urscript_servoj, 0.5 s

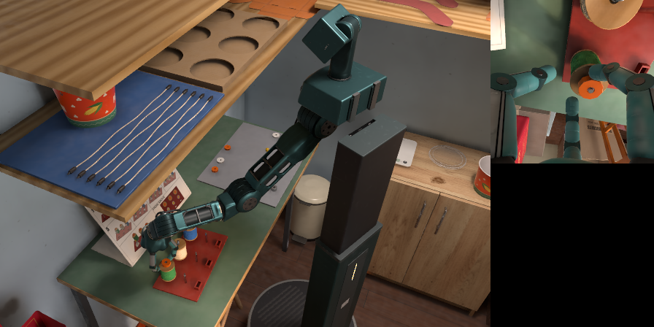R joints -78 46 52 -37 -82 -111, 260 534 980, 0 0 -100, -99 -17 0, 46, tips 0 -31 152, 28 16 152, -27 16 152. Torso joints 793. Base. Camera -610 916 2223, 56 -50 -66, -66 -75 1
servoj([-1.3607, 0.7955, 0.9019, -0.6450, -1.4344, -1.9450])
rq_move(175)
set_thumb([0.000, -0.031, 0.152])
set_index([0.028, 0.016, 0.152])
set_middle([-0.027, 0.016, 0.152])
set_torso([0.793])
set_base([0.000, 0.000, 0.0000])

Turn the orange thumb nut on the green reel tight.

servoj([-1.4325, 0.7039, 1.0849, -0.6568, -1.5446, -1.9381])
rq_move(179)
set_index([0.025, 0.015, 0.152])
set_middle([-0.026, 0.016, 0.152])
set_base([0.000, 0.000, -0.0004])
